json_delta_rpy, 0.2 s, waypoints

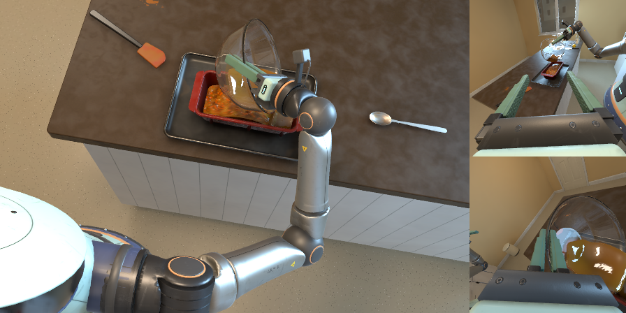R 517 -245 1194, 59 74 -33, 47 -65 -60, 8. L 348 201 1234, 44 -88 -16, -90 -44 -3, 80. Camera -8 -280 1995, 37 0 -93, 16 -99 6

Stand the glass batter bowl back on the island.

{"right": {"position": {"x": -0.8, "y": 0.1, "z": 2.2}, "rotation": {"roll": -0.2, "pitch": -0.7, "yaw": 0.0}, "grip": 0.00}, "left": {"position": {"x": -0.7, "y": 0.4, "z": 0.2}}}
